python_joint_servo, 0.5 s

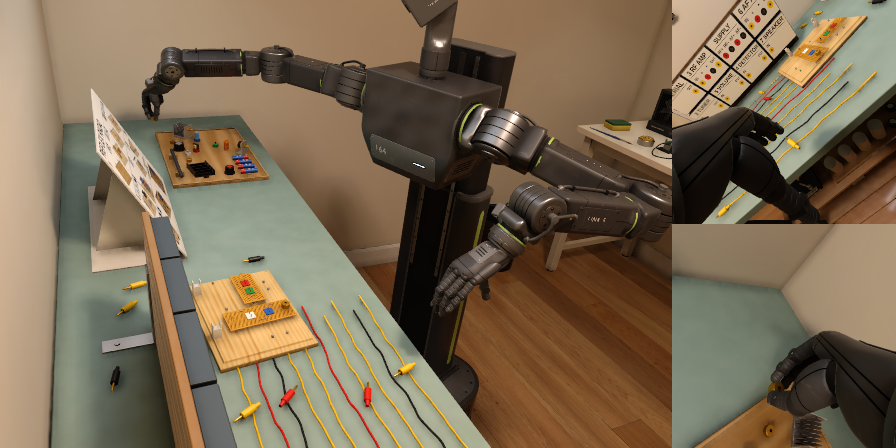R joints 107 94 -108 60 60 -65 57, 329 -801 107, 1 1 -100, 12 -99 -1, 8, tips 12 28 105, 20 48 105, 5 50 106, -8 35 47, -18 35 43. L joints 130 109 -125 131 83 -64 0, 377 358 118, 0 0 -100, -91 42 0, 81, tips 13 10 103, 18 -89 104, 3 -90 105, -11 -90 102, -24 -88 86. Torso joints 645. Base. Camera 1108 732 679, -64 -60 -48, -71 70 8
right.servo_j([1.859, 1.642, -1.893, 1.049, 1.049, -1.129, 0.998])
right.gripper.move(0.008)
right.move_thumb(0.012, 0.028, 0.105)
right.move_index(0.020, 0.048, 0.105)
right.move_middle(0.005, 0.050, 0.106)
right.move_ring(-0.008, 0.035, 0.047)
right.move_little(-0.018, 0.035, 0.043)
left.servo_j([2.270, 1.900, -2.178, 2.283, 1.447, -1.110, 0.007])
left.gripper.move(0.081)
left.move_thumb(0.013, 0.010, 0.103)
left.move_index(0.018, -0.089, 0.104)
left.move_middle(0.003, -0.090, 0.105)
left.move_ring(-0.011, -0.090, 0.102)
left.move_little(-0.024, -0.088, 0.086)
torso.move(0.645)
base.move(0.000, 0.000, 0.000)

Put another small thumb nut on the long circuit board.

right.servo_j([1.858, 1.642, -1.894, 1.047, 1.050, -1.127, 0.997])
right.gripper.move(0.000)
right.move_thumb(0.012, 0.040, 0.101)
right.move_index(0.019, 0.044, 0.104)
right.move_middle(0.005, 0.042, 0.103)
left.servo_j([2.270, 1.899, -2.177, 2.284, 1.446, -1.111, 0.009])
base.move(-0.002, -0.008, 0.032)
